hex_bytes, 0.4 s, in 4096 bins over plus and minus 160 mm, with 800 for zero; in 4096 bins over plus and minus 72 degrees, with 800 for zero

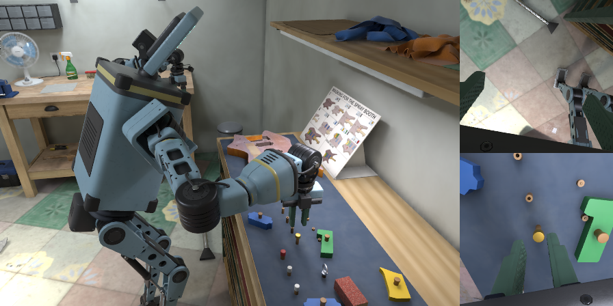R 189 619 749, 0 100 -1, 99 0 13, 25. L -270 520 1644, 1 100 1, 50 0 -87, 110. Base. Camera 711, -1 46 89, 100 2 0

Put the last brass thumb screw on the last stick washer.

7B97F38597FE8017F7C6D800800800800800800000800800800
